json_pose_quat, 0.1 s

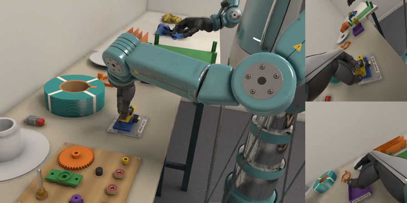R 241 -379 187, 67 63 -39, 68 -74 -2, 22, tips 15 21 124, 15 73 125, 6 44 74. L 440 20 64, 0 1 -100, -8 100 1, 18, tips 13 -31 124, 22 -65 125, 4 -62 125. Base. Camera 443 686 450, -10 -88 -46, -99 7 9
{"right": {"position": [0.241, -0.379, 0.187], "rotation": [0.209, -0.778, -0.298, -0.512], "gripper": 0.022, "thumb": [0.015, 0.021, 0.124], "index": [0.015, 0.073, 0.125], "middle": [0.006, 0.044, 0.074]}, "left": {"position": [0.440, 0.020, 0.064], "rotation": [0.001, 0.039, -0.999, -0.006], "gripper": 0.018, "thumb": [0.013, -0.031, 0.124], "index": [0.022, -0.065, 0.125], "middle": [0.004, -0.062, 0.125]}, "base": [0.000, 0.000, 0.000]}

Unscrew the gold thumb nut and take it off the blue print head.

{"right": {"position": [0.241, -0.380, 0.187], "index": [0.016, 0.073, 0.125], "middle": [0.006, 0.044, 0.075]}, "left": {"position": [0.440, 0.017, 0.065], "rotation": [0.001, 0.283, -0.959, 0.000], "gripper": 0.002, "thumb": [0.018, -0.052, 0.117], "index": [0.020, -0.052, 0.121], "middle": [0.004, -0.056, 0.122]}}
